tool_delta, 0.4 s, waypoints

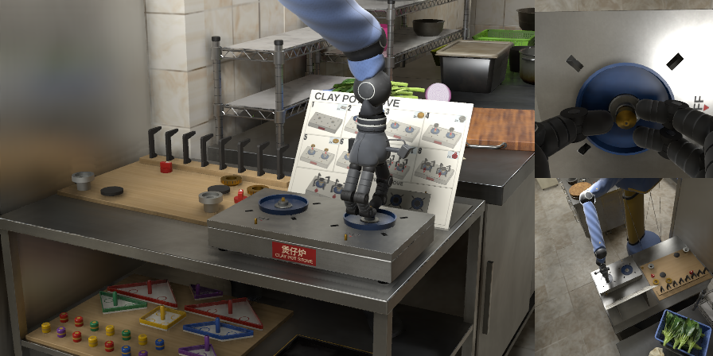R 204 578 1632, 0 100 -1, -56 -1 -83, 20, tips 0 -22 159, 15 21 160, -15 20 160. Base. Camera 1450, -1 29 96, 100 2 0

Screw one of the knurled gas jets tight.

R499502500500500409490t500505500i500495500m500495500 B500500500
